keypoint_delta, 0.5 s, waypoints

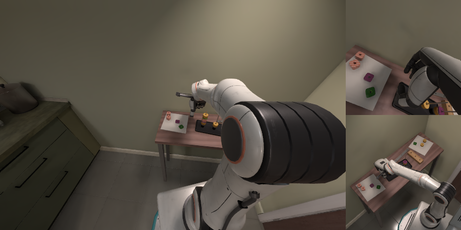R 137 542 610, -4 100 1, 25 0 97, 25, tips 24 34 154, 23 99 157, 8 62 105, -14 57 91, -30 54 82. Base. Camera 682, 0 69 73, 100 0 0

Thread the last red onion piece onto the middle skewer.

R400607525508501504507501495t500501500i500500499m500500501r500500503l500501503 B500500500
